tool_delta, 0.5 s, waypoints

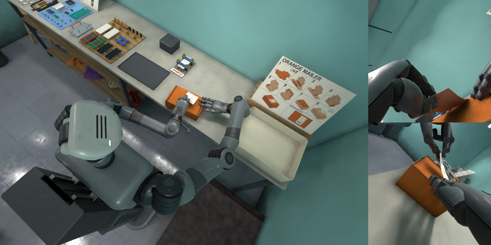R 270 945 551, -19 96 22, -86 -27 44, 28, tips 58 103 74, 33 143 97, 6 153 101, -22 142 100. L 100 849 564, 27 52 81, -17 85 -49, 0, tips 17 -40 123, 24 -51 125, 6 -52 124, -14 -42 56. Base. Camera 1775, 9 89 44, 100 -10 0

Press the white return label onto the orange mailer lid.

R501497509506501499486t500500500i499494506m500493507r500502497 L499500499501500500500t501493497i500505498m500503499r500500500 B500500500
